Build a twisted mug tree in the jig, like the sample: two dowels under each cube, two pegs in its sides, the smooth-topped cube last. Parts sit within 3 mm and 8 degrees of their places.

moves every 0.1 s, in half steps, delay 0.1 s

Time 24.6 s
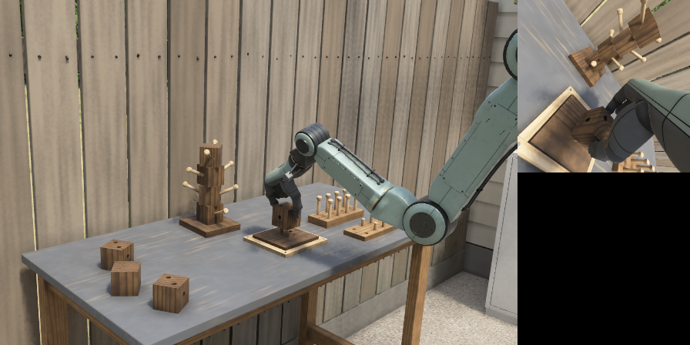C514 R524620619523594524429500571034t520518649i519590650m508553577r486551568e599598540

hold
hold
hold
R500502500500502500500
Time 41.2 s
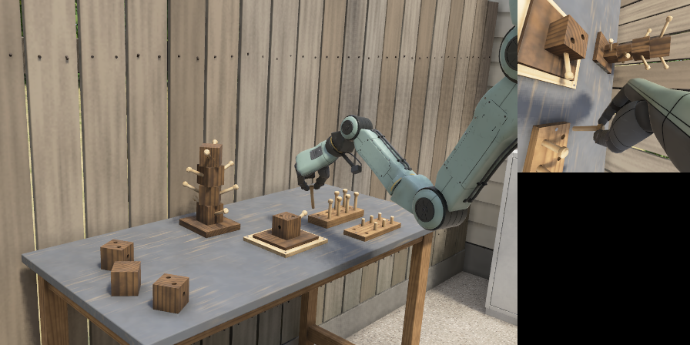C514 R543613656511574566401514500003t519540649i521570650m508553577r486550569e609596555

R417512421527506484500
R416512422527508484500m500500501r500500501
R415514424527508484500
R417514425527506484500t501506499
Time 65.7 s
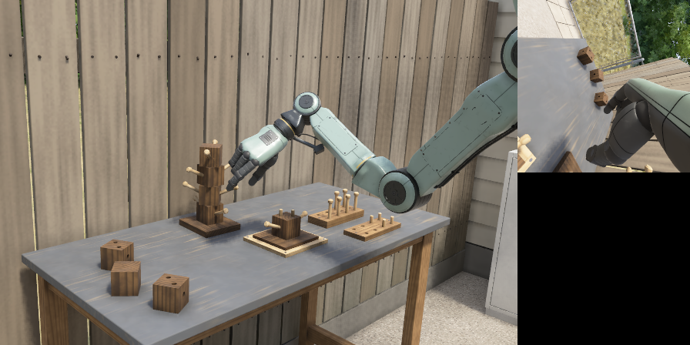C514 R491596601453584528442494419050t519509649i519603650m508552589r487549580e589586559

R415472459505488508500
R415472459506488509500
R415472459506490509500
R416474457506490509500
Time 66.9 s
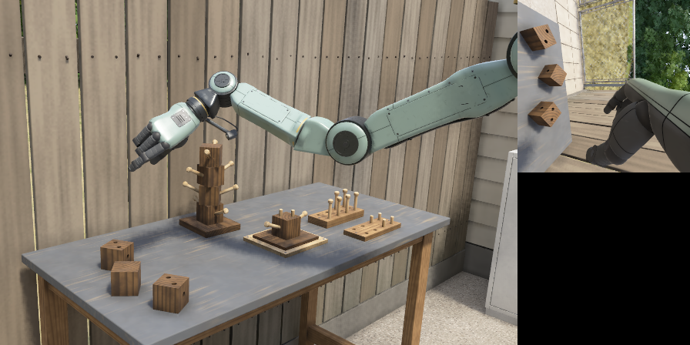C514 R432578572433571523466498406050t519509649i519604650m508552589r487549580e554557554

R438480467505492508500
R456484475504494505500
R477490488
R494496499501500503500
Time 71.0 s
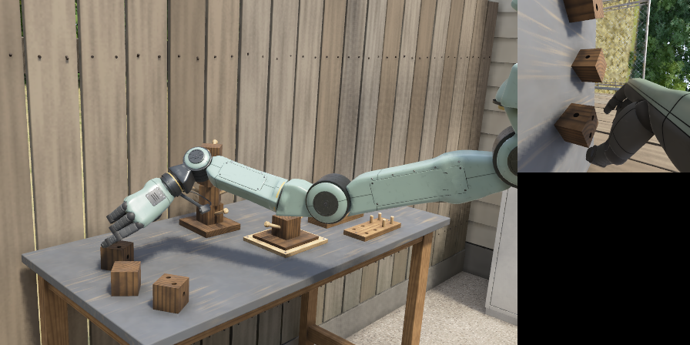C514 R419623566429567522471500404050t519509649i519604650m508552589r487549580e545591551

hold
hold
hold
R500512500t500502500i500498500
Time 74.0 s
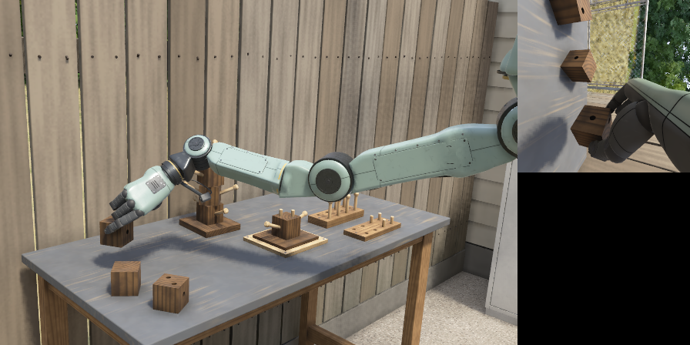C514 R420615566429567522471500404034t520519649i520590650m508554576r487551567e545578551

R500462500e500460500
R500460500e500462500
R500462500e500464500
R500464500e502464501
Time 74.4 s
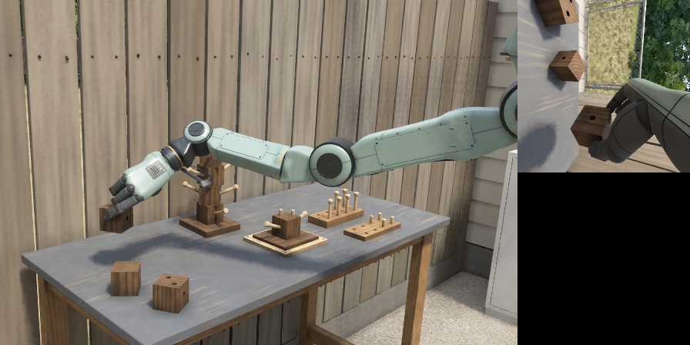C514 R420606566429567522471500404034t520519649i520590650m508554576r487551567e545569551

R503464499e502464501
R503460499e502460501
R500458500e500456500
R500458500e499458502
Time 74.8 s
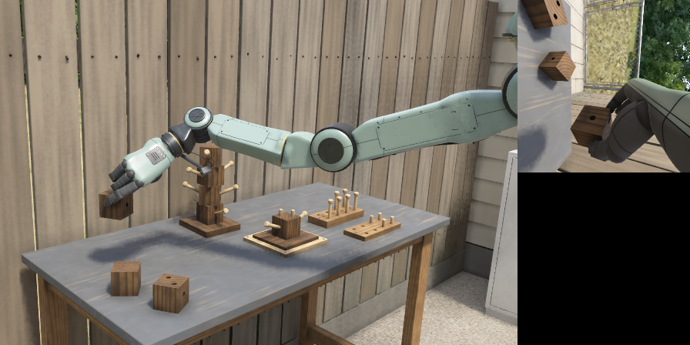C514 R420597565429567522471500404034t520519649i520590650m508554576r487551567e546560551

R500460500e500460500
R500462500e500460500
R500468500e500462500
R500478500e502470501
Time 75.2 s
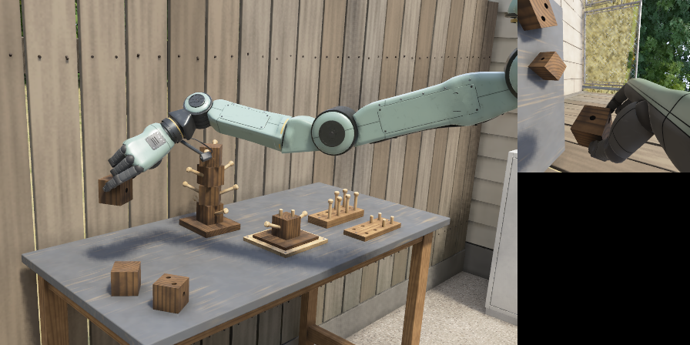C514 R420589565429567522471500404034t520519649i520590650m508554576r487551567e545551551

Re502484501
R502498501
hold
hold
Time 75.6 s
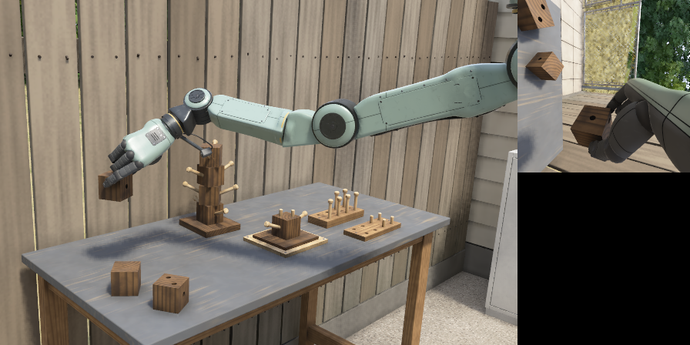C514 R420587566429567522471500404034t520519649i520590650m508554576r487551567e546547551

hold
R515500509500506500500
R531504522500512500500
R544508527500516500500
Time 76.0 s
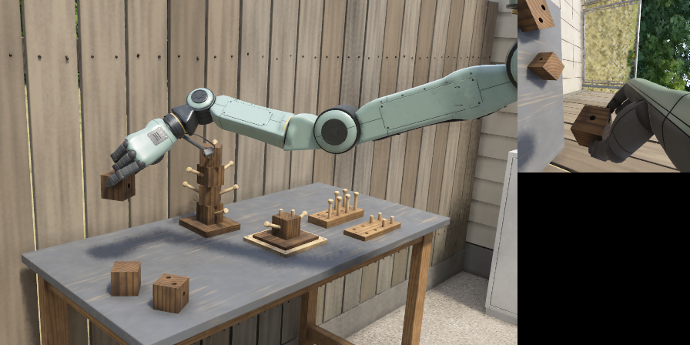C514 R422587567430567524468500405034t520519649i520590650m508554576r487551567e547550551

R551504527498518499500
R555504525498520499500
R557506526500522500500
R566508529500524500500
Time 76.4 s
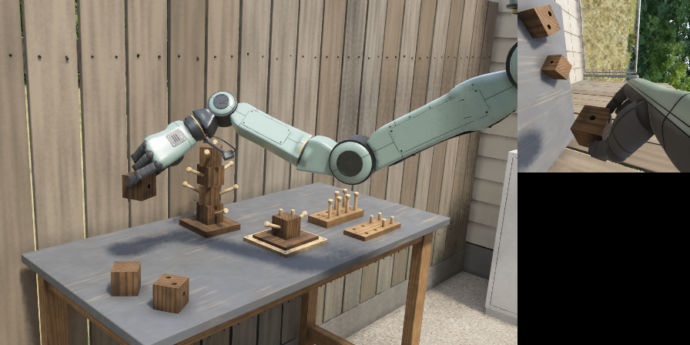C514 R434589573434568533455500411034t520519649i520590650m508554576r487551567e556567550

R575508535500526500500
R581510541500530500500
R586510544500532500500
R587510545500532500500
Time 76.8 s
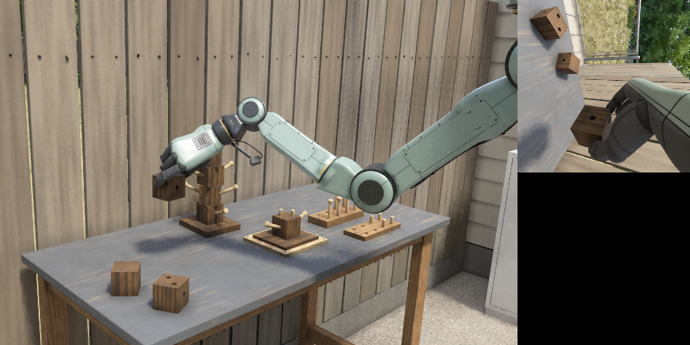C514 R451591582442567546437499422034t520519649i520590650m508554576r487551567e569582547

R586510544501532498500
R587510542501532498500
R589510543500532500500
R587510542500532500500
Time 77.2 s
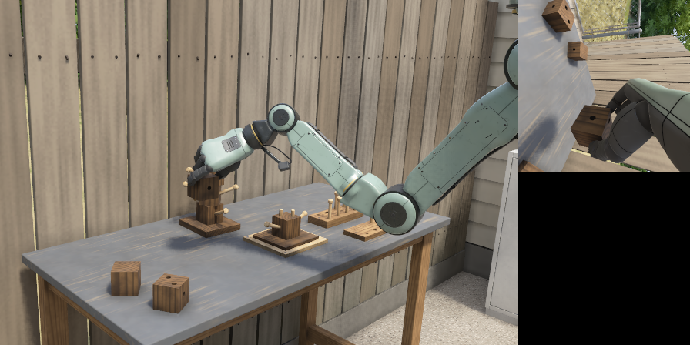C514 R471593592455567558420499439034t520519649i520590650m508554576r487551567e582593544

R587510542501534498500
R586510544501534498500
R585512545501532498500
R586510547501532498500
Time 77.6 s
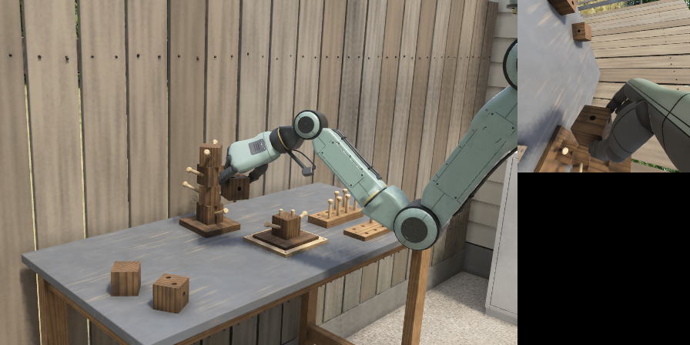C514 R491595602470568567408499461034t520519649i520590650m508554576r487551567e594600540

R586510547501534498500
R586512544501534498500
R584516543501532498500
R579526540501530498500
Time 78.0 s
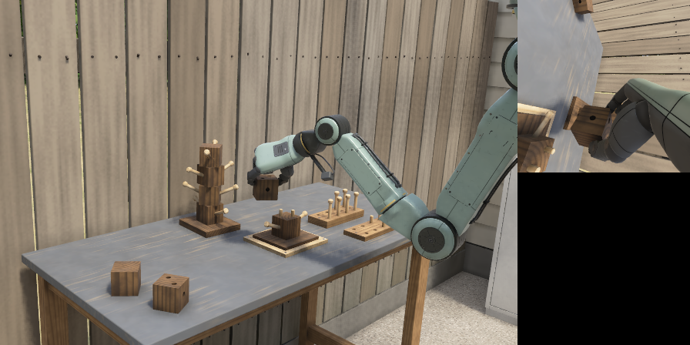C514 R511598611488568573401499484034t520519649i520590650m508554576r487551567e603605537

R568538535501526498500
R544540525501518498500
R519534512
R505522503501504498500
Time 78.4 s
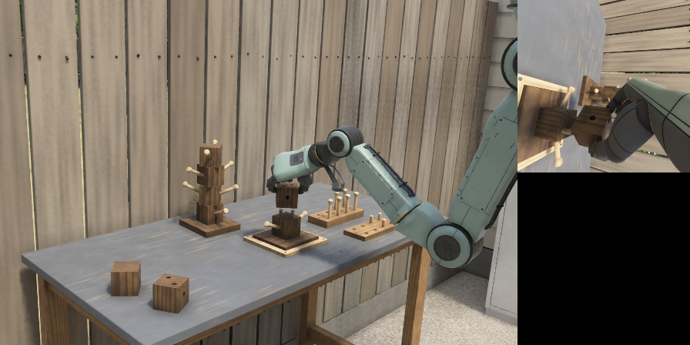C514 R524605618500568574400499500034t520519649i520590650m508554576r487551567e611607533

hold
hold
hold
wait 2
R499500502501502498500
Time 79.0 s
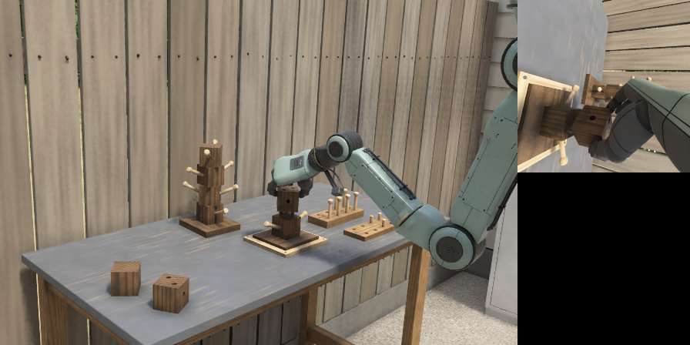C514 R524607618501567574400500502034t520519649i520590650m508554576r487551567e613608532

R499502502
R500504500
R501506498
R501506498
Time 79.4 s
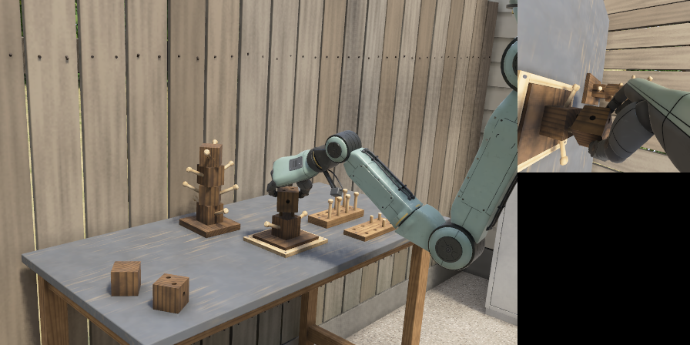C514 R524608618502567574400500502034t520519649i520590650m508554576r487551567e612608532

R500506500
R500506500
R500506500500498500500
R501508498
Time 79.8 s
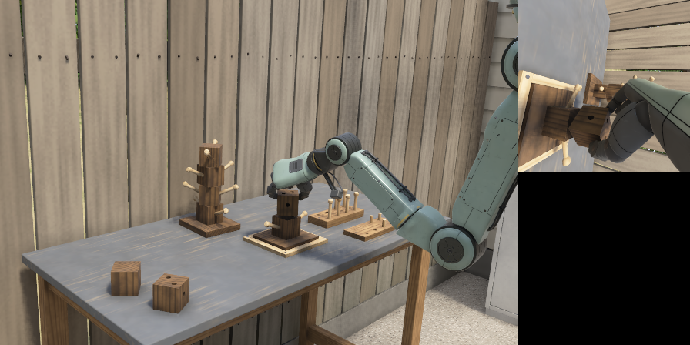C514 R524609618502567574400500502034t520519649i520590650m508554576r487551567e613608532

R503508499
R503508499
R500508500
R500508500
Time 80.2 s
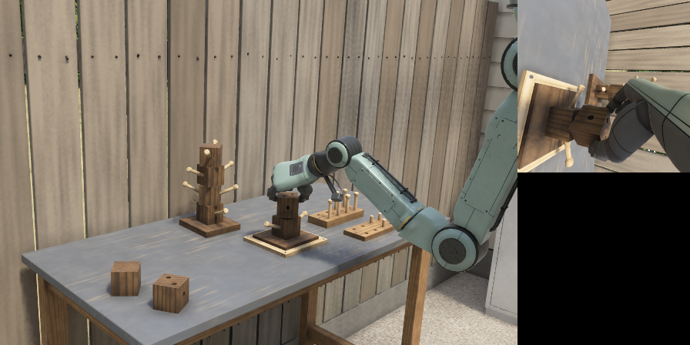C514 R525611618501567574400500502034t520519649i520590650m508554576r487551567e614608531

R500506500
hold
hold
R500506500500498500500t501510499i501490499
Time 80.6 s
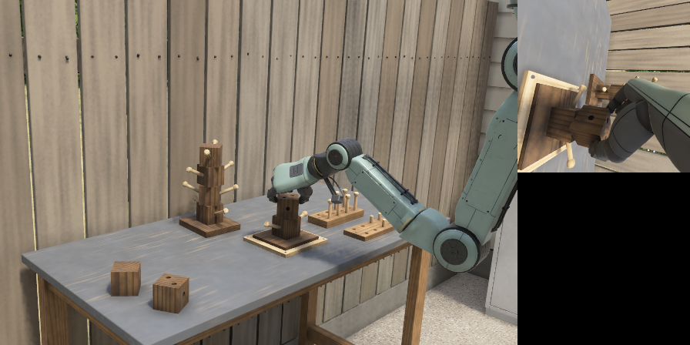C514 R525612618501567574400500502034t519519649i519590650m508554576r487551567e614608531

Rt501500500i500499500
R500506500t501500500i500501500
Rt501499500
Ri501500500
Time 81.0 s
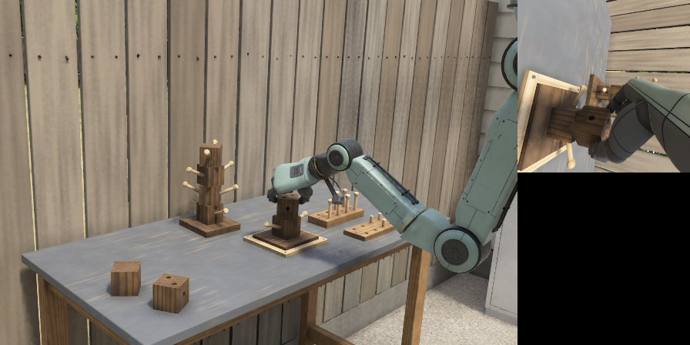C514 R525612618500567575400500501037t519517649i519591650m508554576r487551567e615609530

Rt500499500i500501500
Rt500496500i500505500m500500501r500500501
Rt500492500i500509500m500499506r500498506
Rt500494500i500508500m500498509r500499506
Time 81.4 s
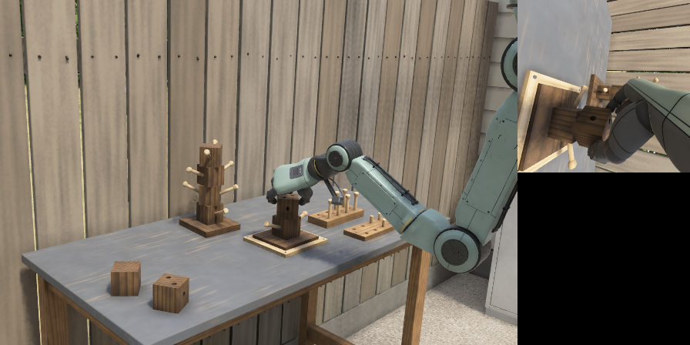C514 R525613618501567574400500501041t519514649i519595650m508554577r487551568e615609530

Rt500498500m500498509r500499507
R500496500t500503500i500497500m500500508r500499508
R500480500t500507500i500493500r500499506
R503462502t500510500i500490500
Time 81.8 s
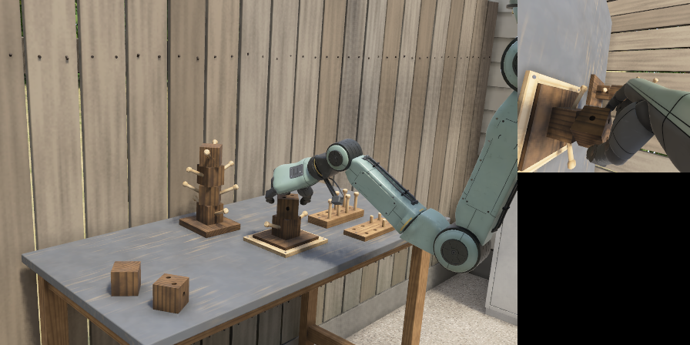C514 R525612618501567574400500501045t519512649i519599650m508552588r487549578e615609530

R514452516496498500500t500511500i500490500
R529452532491498499500t500511500i500489500
R547470553488496500500t500510500i501489500
R561494568484496499500t500510500i500495500
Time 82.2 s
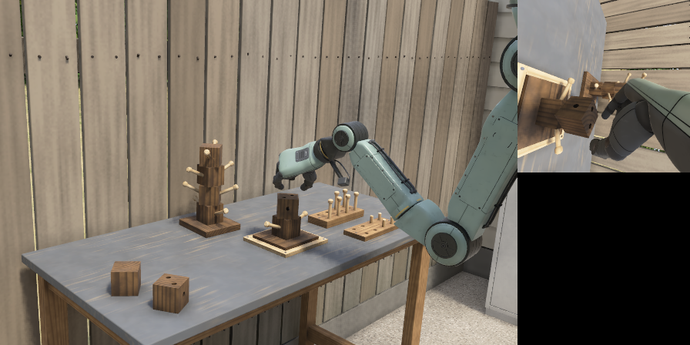C514 R529602623499570572400500499025t519525649i520586650m508553590r487549580e612607535

R569508575483496501500t500503500i500495500
R569518575483496501500t500504500i500497500
R567524574482496498500t501502499i501496499
R565526573485498498500t501509498i501491498m500500497r500500498
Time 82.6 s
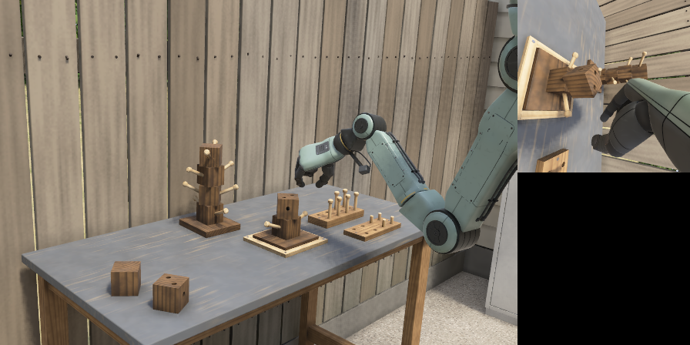C514 R544605639496578562400499495016t519532649i520580650m508553590r487549580e613605546

R563532572484498499500t500501500i500499500m500499500r500499500
R561536568484496499500t500504499i500496499m500500499r500500499
R549542554488498500500t499497501i499504501m500500502r500500501
R532550536492498497500
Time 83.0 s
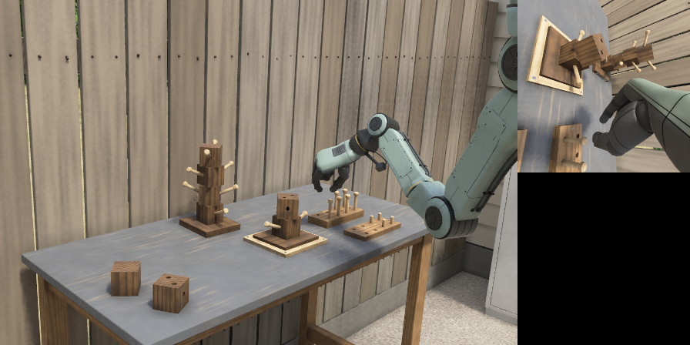C514 R558613654495585552400499493008t520536648i521575649m508552588r487548579e617601558

R516546517t500497501m500500501
R504536505i500501500
R499520497
R499506497
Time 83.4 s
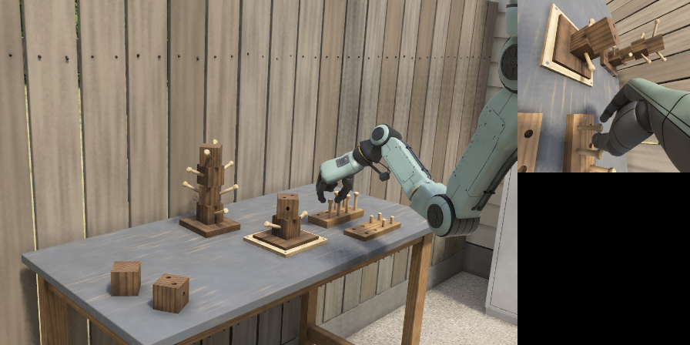C514 R561622657496587550400500492013t519534649i520578650m508552590r487548580e619600560

R500500500
hold
Rt500502500i500499500
Rt500506500i500496500
hold
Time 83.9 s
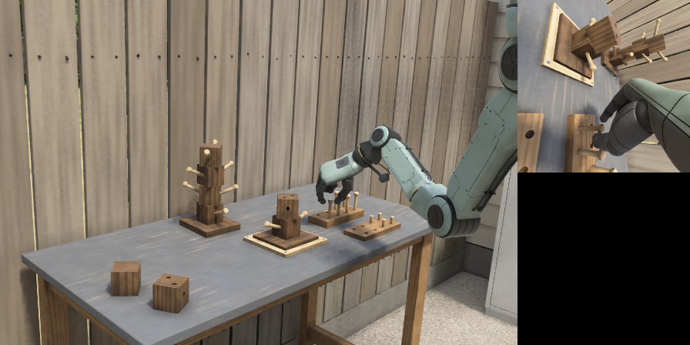C514 R561622657496587550400500492012t520534649i521578650m508552590r487548580e619600559

Rt500505500i500496500
Rt500505500i501496500
Rt500505500i501496500
Rt500500499i500499500
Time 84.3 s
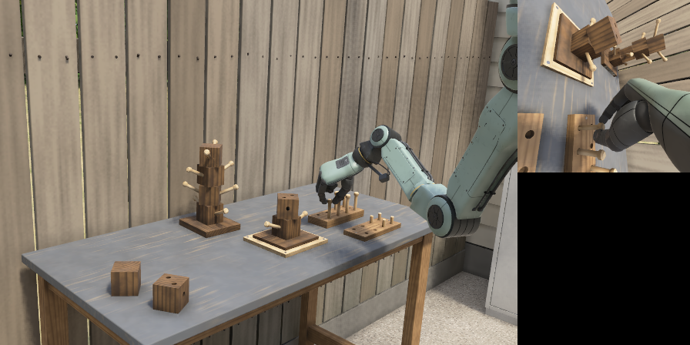C514 R561622657496587550400500492003t520541649i521573650m508552590r487548580e619600559

Rt500504498i500496498m500500499r500500499
Rt501509497i501491497m500500496r500500496
Rt501513496i502488496
Ri502489497m500500496r500500496
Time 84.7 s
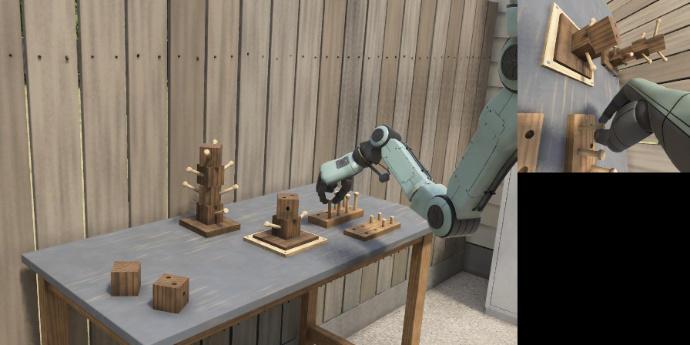C514 R561622657496587550400500492001t519542648i521572649m508553587r487548577e619600559

R500496500t501511497i501491497m500500496r500500497
R500480500t501509498i501492498m500500496r500500497
R499462497t501507498i501493498m500500496r500501497
R495452478507498500500i501494498m500500496r500501497
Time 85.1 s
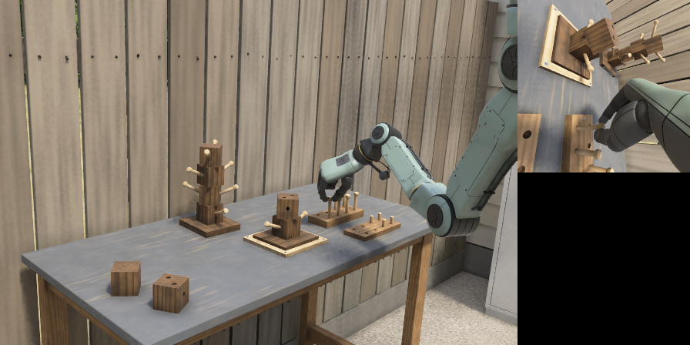C514 R561619657496586550400500492001t519542648i521572650m508553582r487549573e619600560

R486452454517494496500t501506498i501494498m500500496r500501497
R479464428525492494500i500495499m500500497r500501497
R473476410530490493500t501505499m500501498r500501498
R472488405532488494500i501495499r500501499
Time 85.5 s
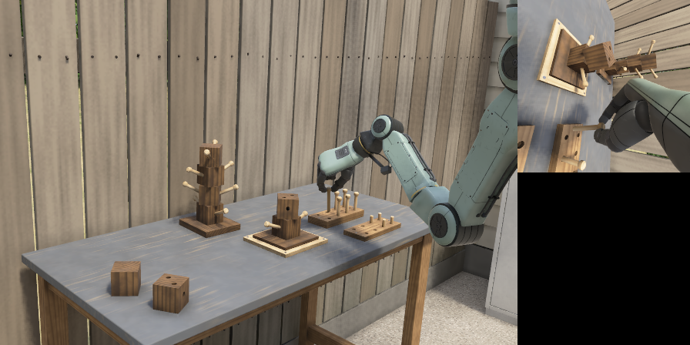C514 R557610646496579562401504488002t519542648i521572650m508553578r487550569e618603552

R471494407533488492500
R470496411531488491500m500500501
R471496414531488491500
R471498414532488494500r500500501
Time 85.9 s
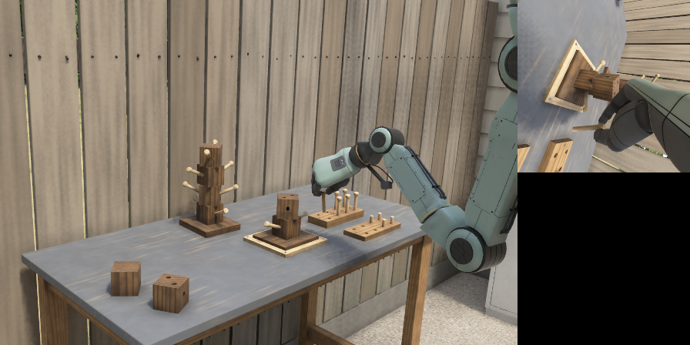C514 R551608628494564577403513482002t519542648i521572650m508554577r487551568e623610532

R469498413532486494500
R469496413533486492500
R470498416532488494500m500500501
R468500419532488494500
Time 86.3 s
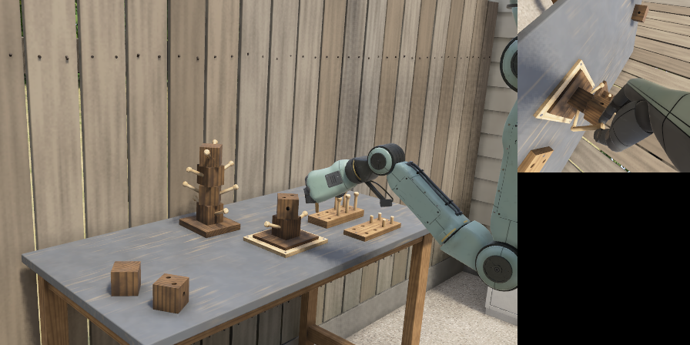C514 R543606607489540591406525477002t519542648i522572650m508554578r487551569e633611516

R464502426533488492500
R459502437532488494500
R455504451531488496500
R452510470531486496500
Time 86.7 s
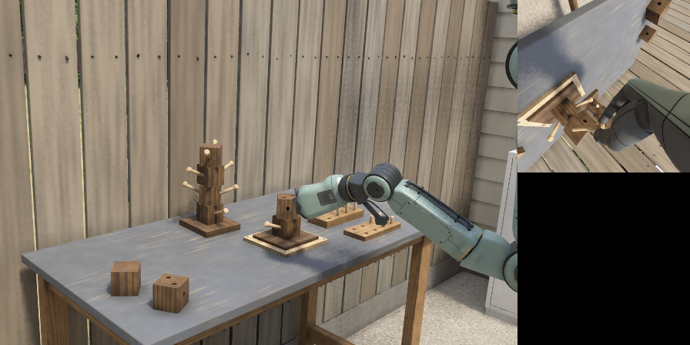C514 R535605592482517597410536477002t519542648i522572650m508554579r487551569e643611511

R452514489529486495500
R466516509521490497500
R484516523510494499500t502504499r500500501
R496510518503498499500
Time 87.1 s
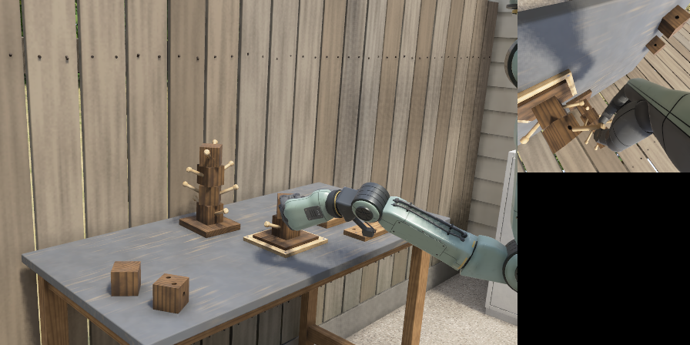C514 R526607591475500597413543477002t519542648i522572650m508554579r487551569e643611512

hold
hold
hold
hold
R501500503502498501500
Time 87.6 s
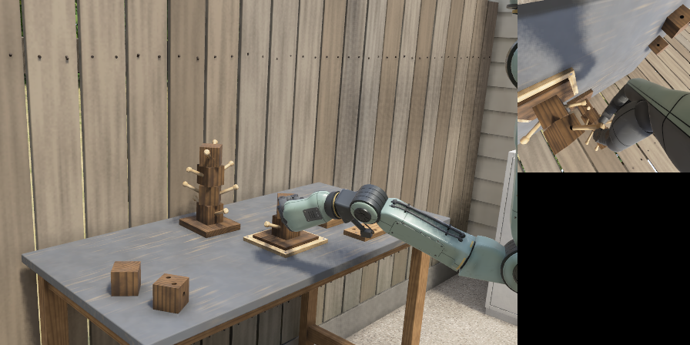C514 R525608592474499597413543477002t521541649i522572650m508554579r487551570e642611512

R501502506502496501500
R502504508502496501500
R500504507
R500504507
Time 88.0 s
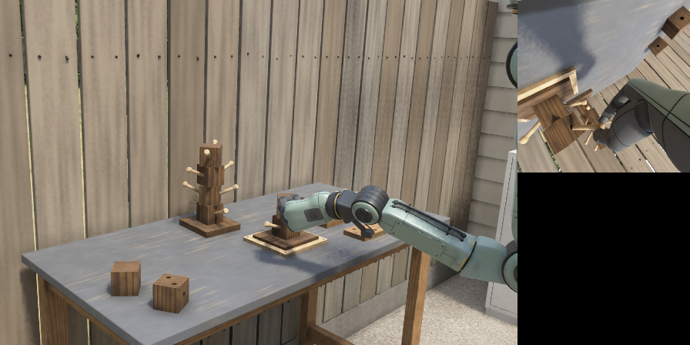C514 R525608593472498596413543476002t521541649i522572650m508554579r487551570e642611511

R500502507
R499504506
R499504506
R500504507
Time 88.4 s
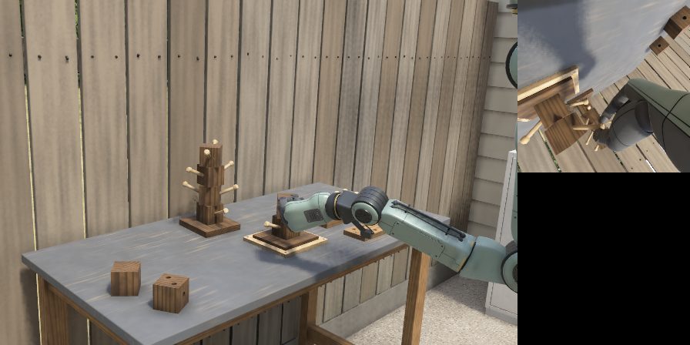C514 R525609595472498596413543476002t521541649i522572650m508554579r487551570e642611511

R500506507
R499506509503500499500
R499506509
R499508509503500499500
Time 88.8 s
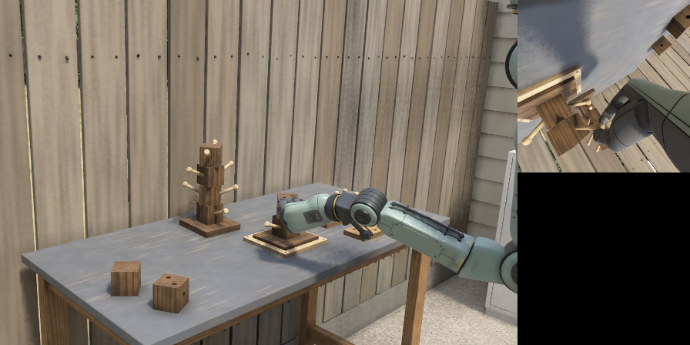C514 R525610597472497596413543476002t521541649i522572650m508554579r487551570e641611512

R500508507504500500500
R501504506
hold
hold
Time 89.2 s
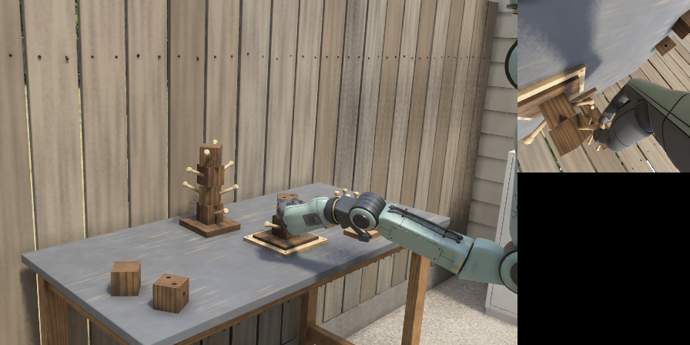C514 R525611598472494596413544477002t521541649i522572650m508554579r487551570e641611511

hold
R499502497t500502499i500498499
Rt501500500i500499500
Rt500499500i500501500
Ri500501500
